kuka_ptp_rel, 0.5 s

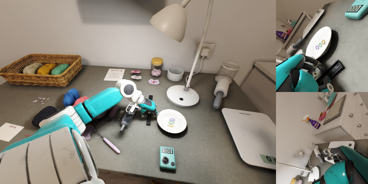R joints 41 35 -15 144 -140 72 -41, 358 -52 258, 39 92 10, 85 -31 -43, 63, tips 10 -8 81, 14 69 82, 3 70 83, -8 70 80, -19 69 68. L joints 1 54 12 100 82 -67 -39, 327 282 8, 3 -7 -100, -79 60 -7, 6, tips 11 -19 72, 12 -42 73, 4 -29 43, -6 -27 39, -15 -27 35. Torso joints 250. Camera 108 69 398, 46 61 -65, 80 -60 0

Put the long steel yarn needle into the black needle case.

L: PTP_REL {A1 -0.79, A2 2.88, A3 4.06, A4 4.65, A5 1.51, A6 -2.52, A7 4.35}
L: GRIP(23.3)
L: SET_thumb({thumb_x -1.1, thumb_y 16.1, thumb_z 1.0})
L: SET_index({index_x -1.9, index_y -16.9, index_z 0.0})
L: SET_middle({middle_x 0.0, middle_y -0.7, middle_z 1.3})
L: SET_ring({ring_x 0.1, ring_y -0.2, ring_z 1.7})
